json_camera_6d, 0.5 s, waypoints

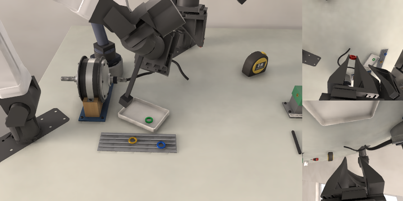R 23 -74 705, 35 4 94, -90 -27 35, 36. L 134 -159 739, -3 89 45, -24 43 -87, 19. Camera 491, 0 -76 -65
{"right": {"position": [0.023, -0.074, 0.705], "rotation": [-0.268, 0.961, 0.064, -0.897, -0.273, 0.348], "gripper": 0.036}, "left": {"position": [0.134, -0.159, 0.739], "rotation": [0.970, 0.133, -0.204, -0.242, 0.435, -0.867], "gripper": 0.019}}

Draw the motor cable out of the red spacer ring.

{"right": {"position": [-0.001, -0.018, 0.611], "rotation": [-0.397, 0.911, 0.109, -0.767, -0.395, 0.505], "gripper": 0.036}, "left": {"position": [0.104, -0.132, 0.673], "rotation": [0.958, 0.266, -0.104, -0.222, 0.464, -0.857], "gripper": 0.009}}
